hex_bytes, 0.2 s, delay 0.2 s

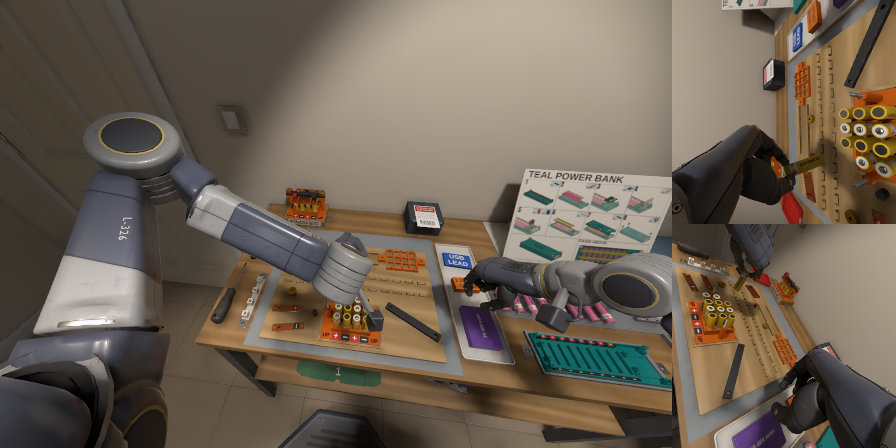R 305 452 239, 0 100 0, -50 0 86, 10, tips 15 29 124, 15 64 125, 6 44 74, -9 40 66, -21 39 59. L 0 448 326, -47 79 38, -72 -10 -69, 3, tips 15 -35 124, 16 -61 125, 7 -45 63, -11 -43 56, -22 -42 51. Base. Camera 1458, 0 69 72, 100 0 0

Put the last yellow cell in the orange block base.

8048047FF800800800E488008008008118018008008008008008008008008008008C48348A78047E77F1FFF800800800800800800800800800800800800800800800800800800
